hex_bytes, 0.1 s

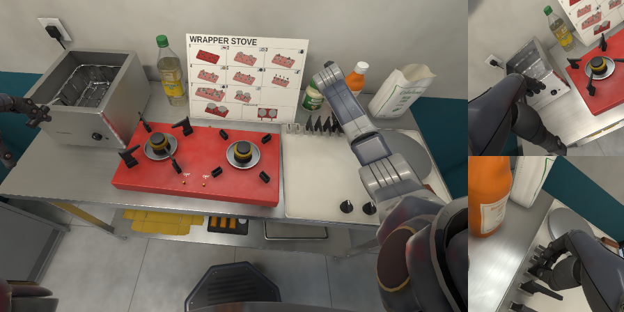R 378 591 526, 1 99 12, 100 0 -8, 2, tips 15 39 124, 24 55 125, 7 56 125, -10 40 62, -21 39 56. L -424 353 269, 0 100 0, -8 0 -100, 96, tips 15 12 123, 21 -106 124, 4 -106 125, -13 -107 122, -28 -104 102. Base. Head -7 57. Camera 665, 0 84 54, 100 0 0

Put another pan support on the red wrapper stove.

8127F6797800800800FFF8008008008008008008008008008017FF7EE800800800800800800800800800000800800800800800800800800800800800800800800800800800800800800
